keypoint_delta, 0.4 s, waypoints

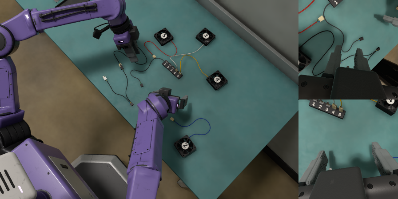R 73 860 299, 34 81 48, 93 -22 -29, 94. L -61 822 448, 29 90 -32, -12 -30 -95, 30. Camera 921, -1 95 32, 100 1 0

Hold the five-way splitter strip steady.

R500500500501497504501496506 L501500498504499500506498500
